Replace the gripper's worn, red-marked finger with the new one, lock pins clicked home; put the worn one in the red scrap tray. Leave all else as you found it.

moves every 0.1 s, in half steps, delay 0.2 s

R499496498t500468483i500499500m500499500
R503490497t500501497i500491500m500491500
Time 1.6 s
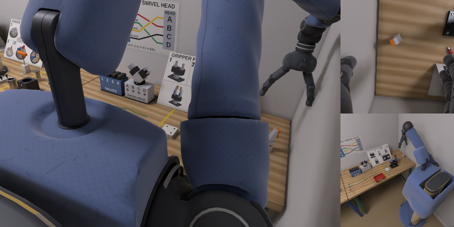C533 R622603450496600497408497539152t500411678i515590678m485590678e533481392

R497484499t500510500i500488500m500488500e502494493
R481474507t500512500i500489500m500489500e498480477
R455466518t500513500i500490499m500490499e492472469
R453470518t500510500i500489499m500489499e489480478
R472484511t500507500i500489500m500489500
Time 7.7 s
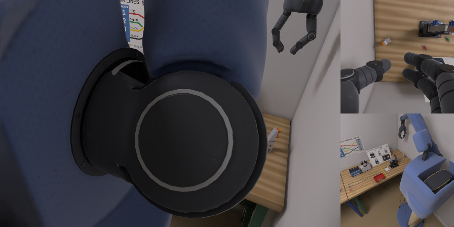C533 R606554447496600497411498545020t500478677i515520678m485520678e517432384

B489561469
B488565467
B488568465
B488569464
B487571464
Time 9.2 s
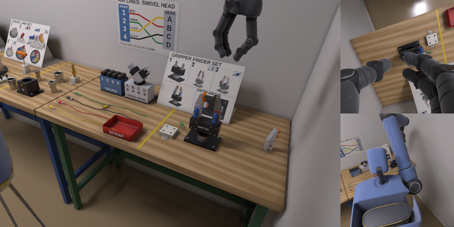C533 R551554423495600499433498575020t500478677i515520678m485520678e446432397

B492541479
B494535482
B495529485
B496522489
B497514493
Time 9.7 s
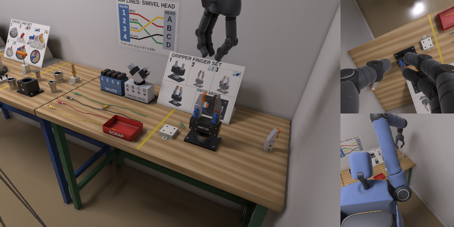C533 R537554421495600499440498580020t500478677i515520678m485520678e431432404

B498507496
hold
hold
hold
hold
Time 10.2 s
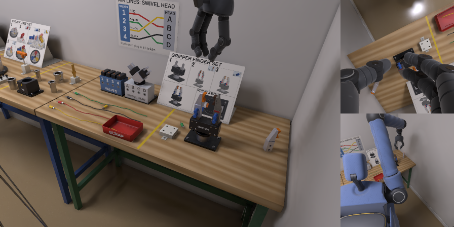C533 R533554421495600499442498581020t500478677i515520678m485520678e427432406

hold
hold
hold
hold
hold
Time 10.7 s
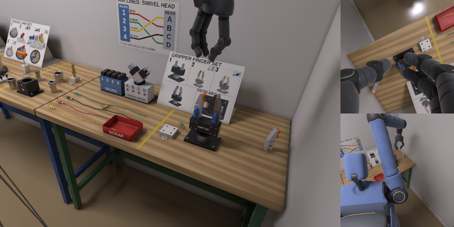C533 R533554421495600499442498581020t500478677i515520678m485520678e426432406

R498498496
R498500486497500500500
R502504471496502502500
R507506458494502501500e525516506
R510510440492504501500e527522510
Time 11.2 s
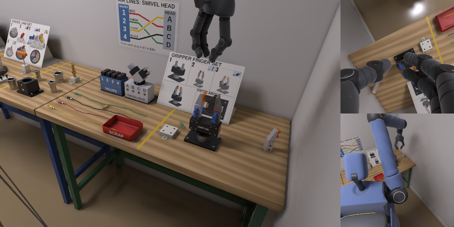C533 R534555419495600498442498581020t500478677i515520678m485520678e427432406

R511512428489504504500e532526511
R511510416488504506500e537528511
R509510402486504505500e538530513
R508510390484506505500e539534515
R504506382482506507500e542540517
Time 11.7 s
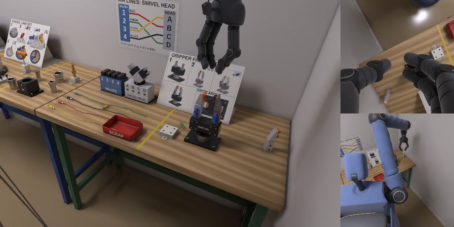C533 R537558402492599491445503583020t500478677i515520678m485520678e432436408

R500500374481506508500e544542518
R494496368480508507500e544546518
R490488364478508509500e546550519
R482480364477508510500e546552519
R475472364477508510500e546554519
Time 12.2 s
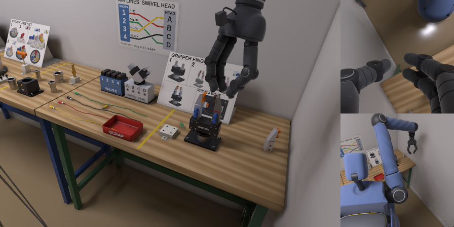C533 R539560369485596478449512585020t500478677i515520678m485520678e440445412

R468466366477508510500e546558519
R462458374477508510500e546560519
R459448381476508512500e546562519
R455442391476508512500e544562518
R449436401477510510500e541562516
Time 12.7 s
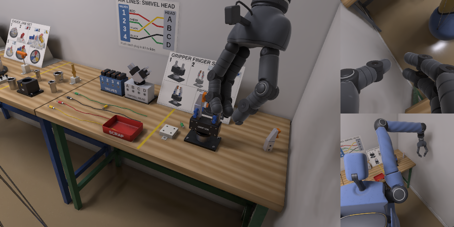C533 R533552332474589462454523586020t500478677i515520678m485520678e450457417

R445432413477510510500e538564516
R444428425479508512500e536562515
R444428435480508510500e536562512
R444428448480508510500e532558511
R446430459482508511500e528556509
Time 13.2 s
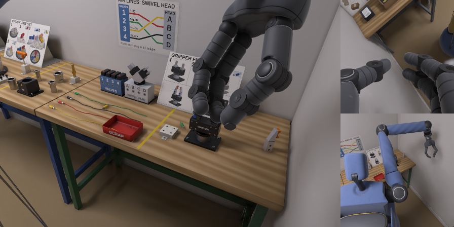C533 R520535307463578449458535584020t500478677i515520678m485520678e458472423

R449430469483508510500e527552508
R450436477484506508500e525552506
R452440484487506508500e521544506
R457446490488506506500e519538502
R462452494491506506500e519536502
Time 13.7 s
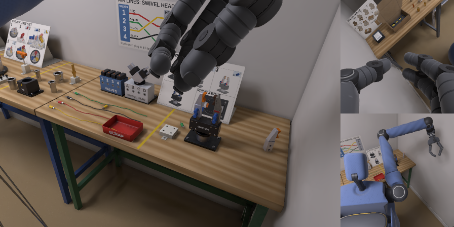C533 R506517296455567441461544581020t500478677i515520678m485520678e463485427

R467460497491504506500
R473468500492504504500
R479474502495504504500e508514499
R482480501496502502500
R487488500
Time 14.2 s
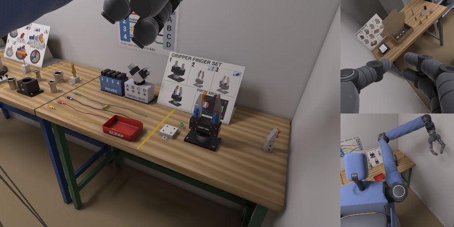C533 R498506294450561438462549578020t500478677i515520678m485520678e466494429

hold
hold
hold
hold
hold
R494498501
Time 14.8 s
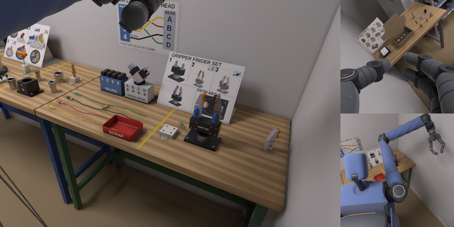C533 R496503294449559437462550578020t500478677i515520678m485520678e466496429

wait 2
R496500502495502504500
R498504503490502507500
R501508508482502511500
R503510510475504516500
R503512512470504520500
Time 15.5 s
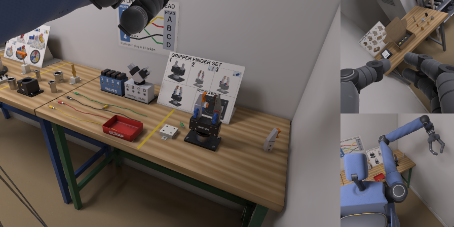C533 R496504295446554435461553576020t500478677i515520678m485520678e468501430

R503512510467504520500
R502514511467506520500
R502514511468506519500
R502514514468504519500
R504518515467504520500
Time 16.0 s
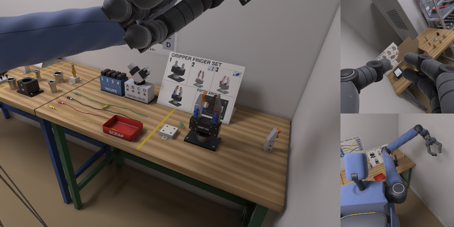C533 R498508298437524427454565561020t500478677i515520678m485520678e473538432

R506522519467504520500
R508526523467506520500
R508528526469506521500
R506528525468504523500
R508530526466504522500
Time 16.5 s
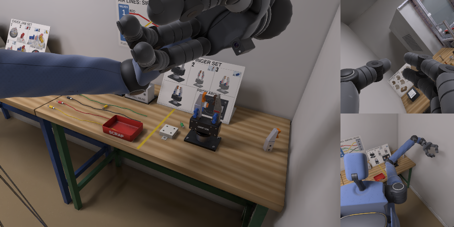C533 R500513303432491427444571543020t500478677i515520678m485520678e473580424

R510532527467506520500
R510534533467506520500
R511538536467504520500
R513542540467504520500e454622402
R511542541467506520500e452614394
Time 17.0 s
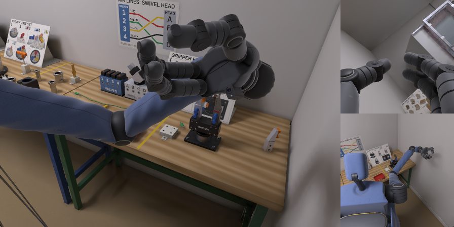C533 R504522311435458437432569524020t500478677i515520678m485520678e464619406

R513546542467506520500e448604390
R515546544467504520500
R517548548467504520500
R517552553467504520500
R518554556467504520500
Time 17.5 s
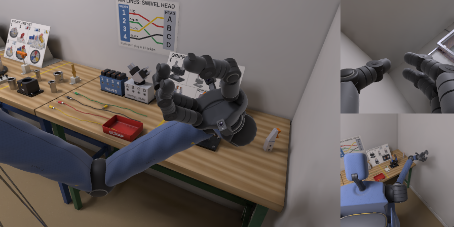C533 R509534323444430456420559507020t500478677i515520678m485520678e450649377

R518556556467504520500
R521558558467506520500
R521560561466506522500
R522562564466504522500
R522564567467504520500
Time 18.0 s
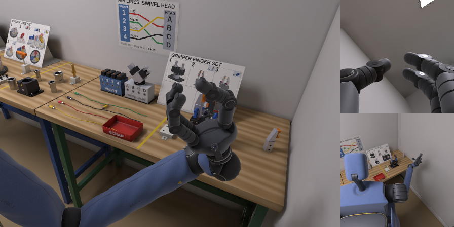C533 R515550339459411481410543494020t500478677i515520678m485520678e436666342

R524564571467504520500
R525564574466502522500
R525566574466502522500
R525566574467504520500e518458380
R526566575467504520500
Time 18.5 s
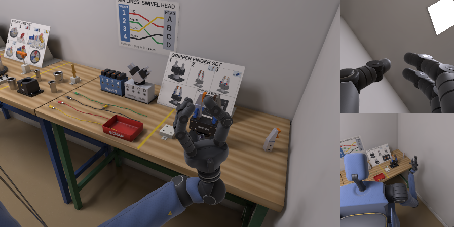C533 R523568359478403509403521487020t500478677i515520678m485520678e430666304

R526566575466504522500
R526566575466504522500
R525562574466502522500
R525562574466502522500
R525560574466504522500
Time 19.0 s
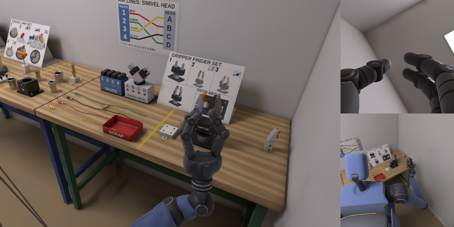C533 R530588379497407537401498487020t500478677i515521678m485520678e435655278

R524556571466504522500
R521554568466502522500
R521550566466502522500
R520548563466504522500
R520542560464504521500
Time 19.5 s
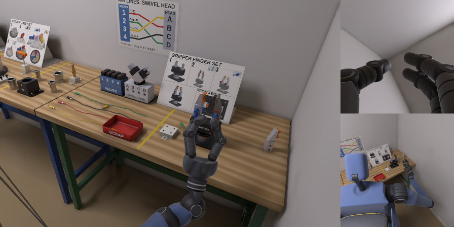C533 R537606398515423562404475493020t500478677i515521678m485521678e443644265

R518538556464502521500
R517534550466502522500
R515532549466504522500
R513526545466504522500e538446473
R511522541466502522500
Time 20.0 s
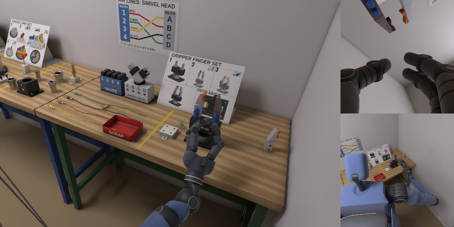C533 R543620414530449581410456505020t500478677i515521678m485521678e450633258

R512516534464502521500
R510512530464502521500
R509506532467502520500
R509506534471502518500
R512506537478502513500
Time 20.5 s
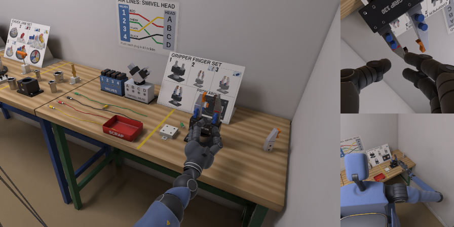C533 R546628423539482590420444523020t500478677i515521678m485521678e459620252

R515502539486502509500
R512498534492500504500
R508494523
R503494512
hold
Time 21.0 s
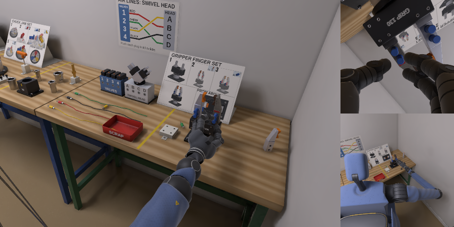C533 R550631433541498591426441532020t500478677i515521678m485521678e466617256

hold
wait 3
R499496502
hold
hold
hold
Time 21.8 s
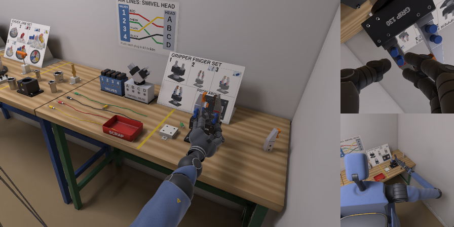C533 R551630434540498591426441532020t500478677i515521678m485521678e467617258

Re507490498
Re516476495
Re524466495
Re525462496
Re525462496
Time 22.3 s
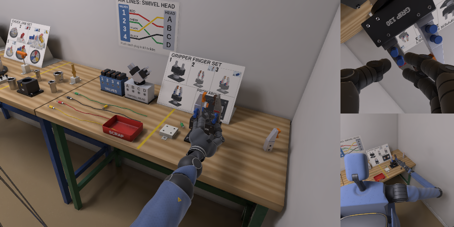C533 R551630434541498591426441532020t500478677i515521678m485521678e469615257

Re524464498
Re523466500
Re524464501
R497498500e523464502
Re520468503
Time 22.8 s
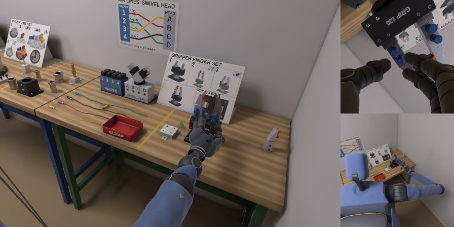C533 R551630434541498591426441532020t500478677i515521678m485521678e475605257

Re520468503
Re520470503
Re519470504
Re518472506
Re518470506
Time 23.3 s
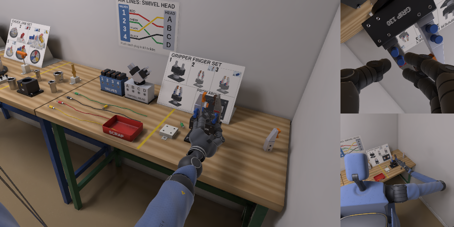C533 R551630434541498591426441532020t500478677i515521678m485521678e481596258

Re518472506
Re518472509
Re517474508
Re517472508
Re517474510
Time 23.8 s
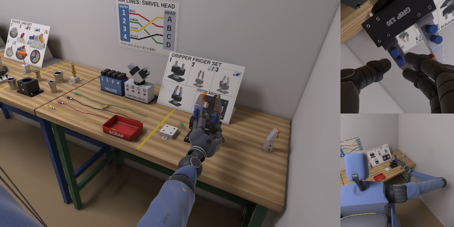C533 R551630434541498591426441532020t500478677i515521678m485521678e486588259

Re516476509
Re514476508
Re514476511
R496496502e516474512
Re516476512
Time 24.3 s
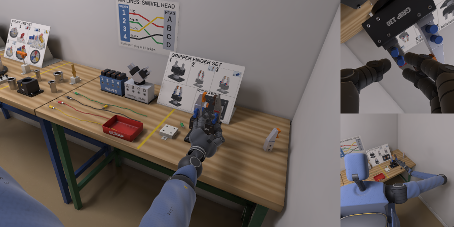C533 R551630434541498591426441532020t500478677i515521678m485521678e491581262

Re514476511
Re513478512
Re515474514
Re517474518
Re515476516
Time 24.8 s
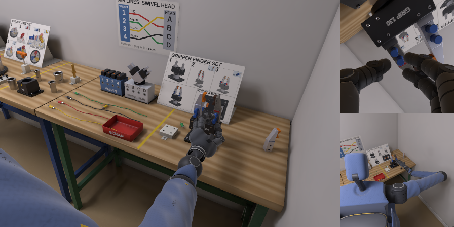C533 R551630434541498591426441532020t500478677i515521678m485521678e495574265

hold
hold
hold
R503494510
R507492520
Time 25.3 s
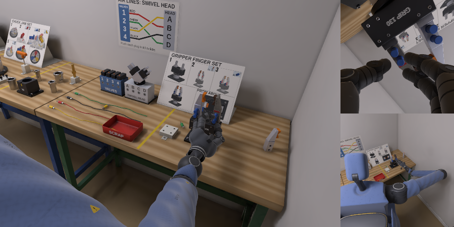C533 R551630434541498591426441532020t500478677i515521678m485521678e497569268

R509492527
R511494526
R507494520e510498520
R503496512
hold
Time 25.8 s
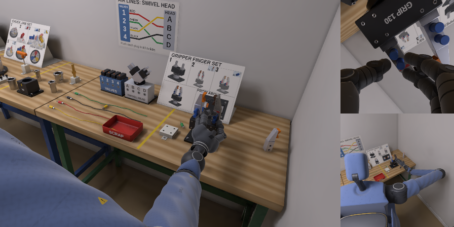C533 R554629439540498591426441532020t500478677i515521678m485521678e499570272

hold
hold
R496494502
Rt500505500i500496500m500496500
Rt500506500
Rt500506500i500495500m500495500
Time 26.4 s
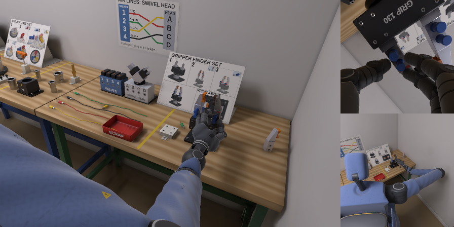C533 R554629440541498591426441532020t500478677i515521678m485521678e500569273

Rt500506500i500495500m500495500
Rt500506500i500495500m500495500
Rt500506500i500495500m500495500
Rt500506500i500495500m500500499
Rt500501499i500495500m500501500
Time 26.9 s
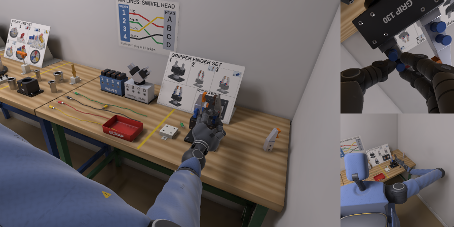C533 R554629440541498591426441532005t500487677i515514678m485514678e500569273

Rt500500499i500494500
Rt500505497i500497498m500496499
Rt500509497i500496497m500494498
hold
Rm500495498
Rt500508497i500496498m500494498
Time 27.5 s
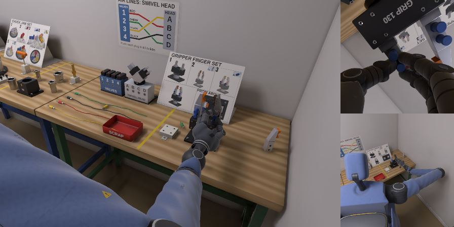C533 R554629441541498591426441532000t500489677i515510678m485514678e500569274

Rt500509496i500495498
Rm500493498
hold
Rt500510496i500494498
Rt500512495i500493497m500491497
R494496495
R492496491i500493497m500491496
R489496484
